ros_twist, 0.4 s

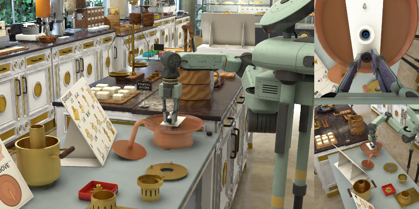R 625 -4 125, 0 0 -100, -97 -23 0, 25. Base. Camera -338 1616 668, 52 -82 -25, -84 -54 0

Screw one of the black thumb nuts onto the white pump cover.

twist: {linear: {x: 0.001, y: -0.001, z: 0.000}, angular: {x: 0.00, y: 0.00, z: -0.79}}
gripper: {position: 0.040}
cmd_vel: {linear: {x: 0.000, y: 0.000}, angular: {z: 0.000}}
